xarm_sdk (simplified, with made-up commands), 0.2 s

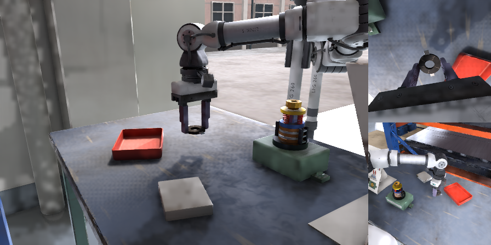R 704 -196 73, 0 0 -100, 96 -30 0, 53. Base. Camera 1257 249 311, -72 -63 -30, -65 76 -3
arm.set_servo_cartesian([703.9, -195.6, 72.9, -180.0, -0.1, 72.8])
arm.set_gripper_position(408)
base.move(0.0, 0.0, 0.0)

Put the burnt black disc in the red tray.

arm.set_servo_cartesian([726.7, -232.8, 90.9, -179.9, -0.2, 72.7])
arm.set_gripper_position(370)
base.move(0.1, 0.0, 0.0)
